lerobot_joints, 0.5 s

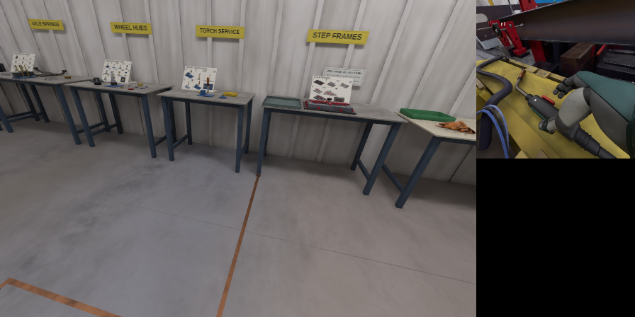R joints 0 74 67 -14 66, 834 41 821, 49 55 -68, 68 -72 -10, 64, tips 15 8 124, 21 86 126, 4 87 125. Torso joints 675. Base. Camera -543 523 1313, -71 -52 -48, -62 78 5
{"j1.pos": -0.3, "j2.pos": 74.1, "j3.pos": 67.0, "j4.pos": -14.1, "j5.pos": 65.8, "grip.pos": 67, "thumb_x.pos": 14.9, "thumb_y.pos": 7.6, "thumb_z.pos": 124.4, "index_x.pos": 20.9, "index_y.pos": 86.3, "index_z.pos": 125.5, "middle_x.pos": 4.4, "middle_y.pos": 86.7, "middle_z.pos": 125.3, "t1.pos": 675.1, "forward.pos": 0.0, "left.pos": 0.0, "turn_left.pos": 0.0}

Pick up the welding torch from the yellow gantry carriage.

{"j1.pos": -0.3, "j2.pos": 81.3, "j3.pos": 60.9, "j4.pos": -15.3, "j5.pos": 65.8, "grip.pos": 67, "thumb_x.pos": 15.1, "thumb_y.pos": 7.3, "thumb_z.pos": 124.4, "index_x.pos": 21.6, "index_y.pos": 86.5, "index_z.pos": 125.5, "middle_x.pos": 4.4, "middle_y.pos": 86.5, "middle_z.pos": 125.3, "t1.pos": 675.2, "forward.pos": 0.1, "left.pos": 0.0, "turn_left.pos": 0.0}
